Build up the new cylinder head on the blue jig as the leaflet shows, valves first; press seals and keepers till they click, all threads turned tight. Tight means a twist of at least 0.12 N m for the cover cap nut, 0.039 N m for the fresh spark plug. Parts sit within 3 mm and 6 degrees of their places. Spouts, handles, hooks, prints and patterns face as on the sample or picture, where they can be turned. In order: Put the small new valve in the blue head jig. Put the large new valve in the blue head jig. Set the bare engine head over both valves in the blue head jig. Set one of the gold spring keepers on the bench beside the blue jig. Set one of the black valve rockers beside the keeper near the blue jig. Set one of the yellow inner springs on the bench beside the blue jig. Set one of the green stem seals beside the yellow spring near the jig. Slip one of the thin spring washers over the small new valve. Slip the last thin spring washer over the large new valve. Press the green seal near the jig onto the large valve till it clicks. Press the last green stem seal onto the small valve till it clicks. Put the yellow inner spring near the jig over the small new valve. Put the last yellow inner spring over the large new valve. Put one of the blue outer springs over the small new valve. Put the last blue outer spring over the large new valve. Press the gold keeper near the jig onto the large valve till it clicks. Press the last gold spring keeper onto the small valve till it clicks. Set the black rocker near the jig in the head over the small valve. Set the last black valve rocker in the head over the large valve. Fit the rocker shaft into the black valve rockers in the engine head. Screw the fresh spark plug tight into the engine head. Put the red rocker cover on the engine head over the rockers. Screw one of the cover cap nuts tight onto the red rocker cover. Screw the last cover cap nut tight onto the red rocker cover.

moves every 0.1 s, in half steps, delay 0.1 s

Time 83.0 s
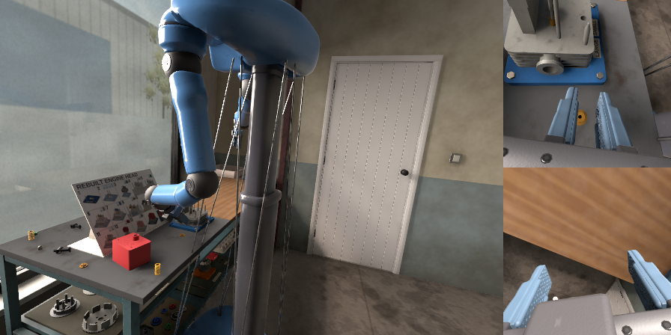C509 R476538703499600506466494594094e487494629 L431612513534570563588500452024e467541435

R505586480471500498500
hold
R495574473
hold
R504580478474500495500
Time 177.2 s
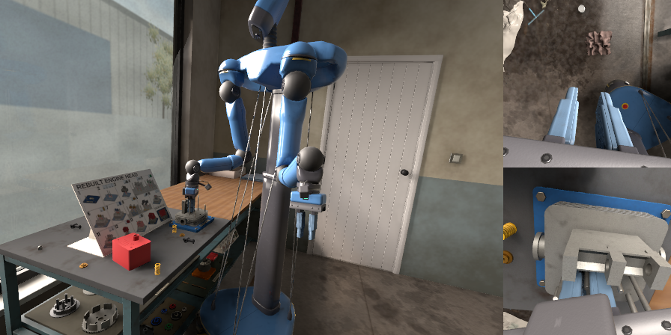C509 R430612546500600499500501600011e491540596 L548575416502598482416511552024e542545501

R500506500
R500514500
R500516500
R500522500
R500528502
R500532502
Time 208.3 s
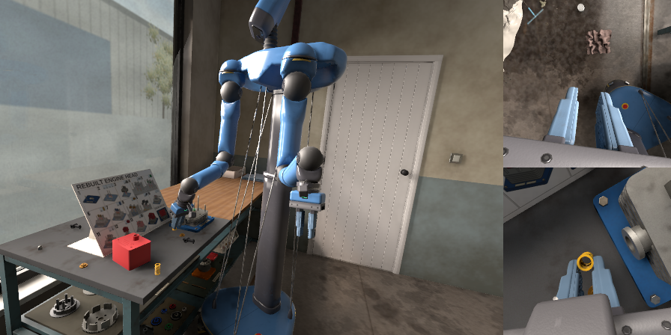C509 R420620517470593522559500581016e467545575 L548575418502598482416511553024e542545503

R503416508
R505408514
R508406521
R511408531502498500500
R518418547
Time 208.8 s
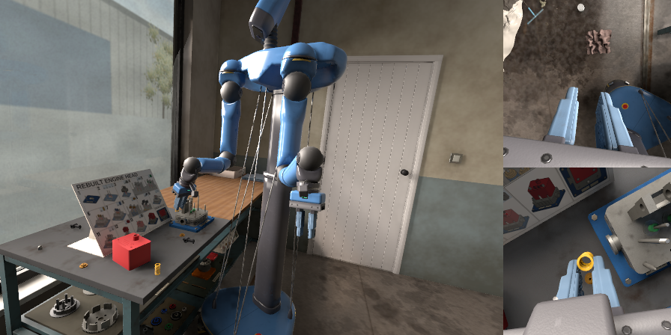C509 R421596520470593521559501581016e470545581 L548575418502598482416511553024e542545503

R526434564
R531460580
R534484589
R534502585
R531512576
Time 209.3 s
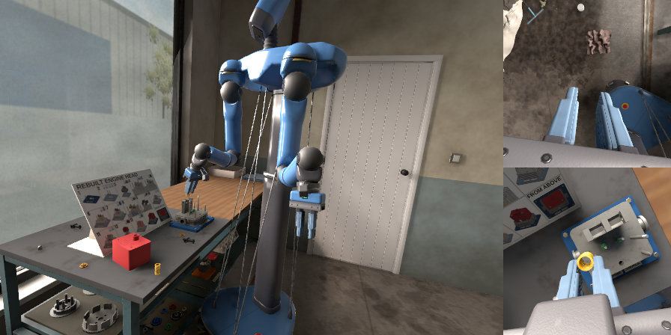C509 R429584540470593521558500581016e477543597 L548575418502598482416511553024e542545503

R523522558
R516528541
R508528521
R503522510500498500500
R500512502
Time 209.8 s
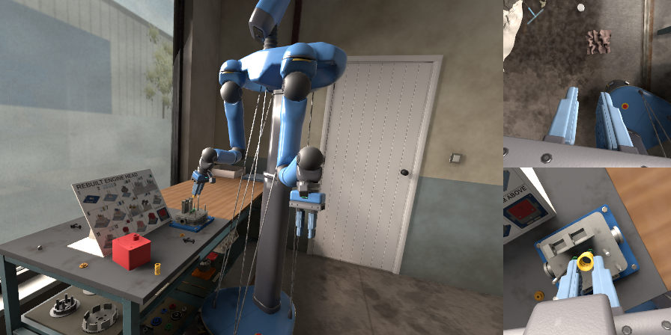C509 R434590552470593522558500581016e483538612 L548575418502598482416511553024e542545503

hold
hold
hold
R500512502
R500526502
R500536502
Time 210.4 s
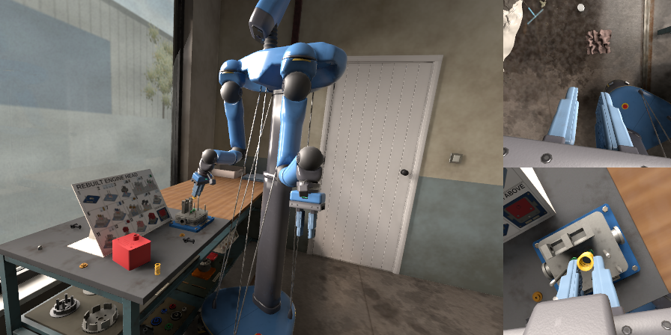C509 R434592552469593521557500582016e484538613 L548575418502598482416511553024e542545503

R500540500
R500540500
R500538500
R500530500
R500520500
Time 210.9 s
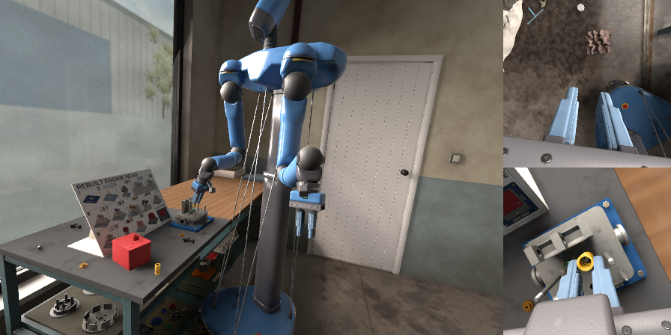C509 R434603552469593522558500582016e484538612 L548575418502598482416511553024e542545503

R500514500
R500510500
hold
hold
hold
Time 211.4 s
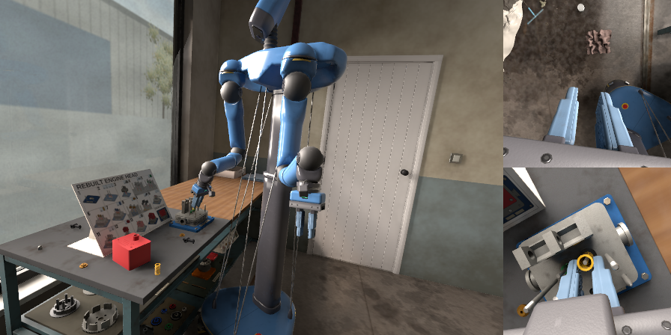C509 R434607552469593521558500582016e483538612 L548575418502598482416511553024e542545503

R500504500
R500506500
R500504500
hold
hold
R500504500
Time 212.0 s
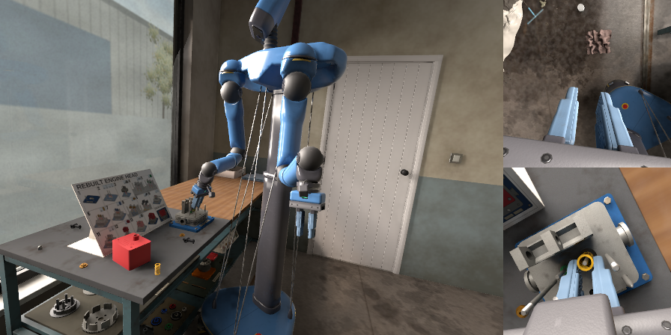C509 R434608552469593521558500582016e483538611 L548575418502598482416511553024e542545503

R500508500
R500508500
R500508500
hold
hold
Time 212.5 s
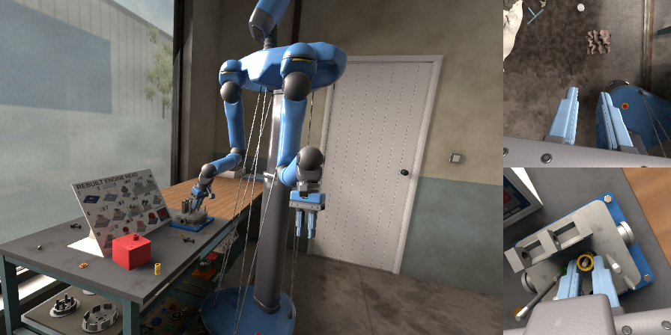C509 R434610552469593521558500582016e483538611 L548575418502598482416511553024e542545503

hold
R500500500500502500510
R500500500500502500504
hold
hold
hold
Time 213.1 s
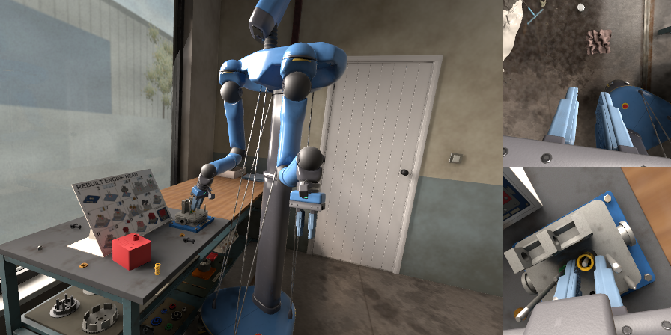C509 R434610552470593522558500581026e483538611 L548575418502598482416511553024e542545503

hold
hold
hold
R500484500
R500464500
R502442500
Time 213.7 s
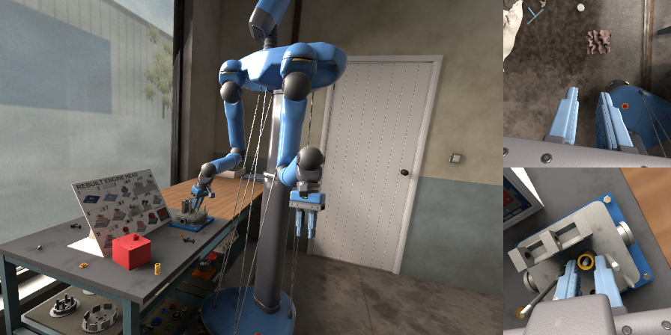C509 R434607552470593522558500581020e483538611 L548575418502598482416511553024e542545503

R502426498500498500511
R499420486500494500500
R499426468500488498500
R499452444501478494500
R497480424501468490500
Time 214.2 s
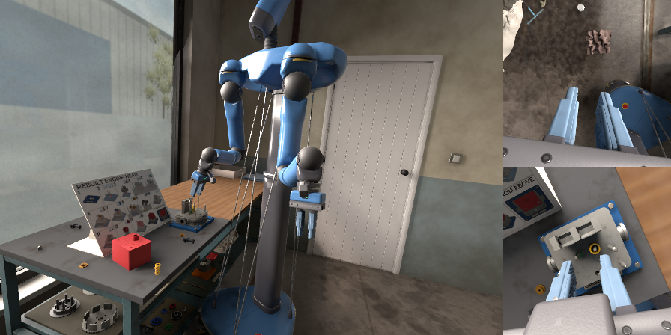C509 R434588547469593519552500585031e482539611 L548575418502598482416511553024e542545503

R494498414499464490500
R496504412499464492500
R498504414499464492500
R497502416497464492500
R497504416497464494500
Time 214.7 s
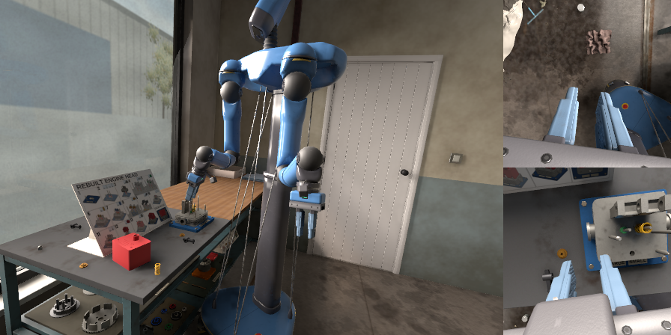C509 R433588524473596509521497598031e475543595 L548575418502598482416511553024e542545503

R497504416498464496500
R498504416498464496500
R498502414496462496500
R496502414496462496500
R497504416496464498500
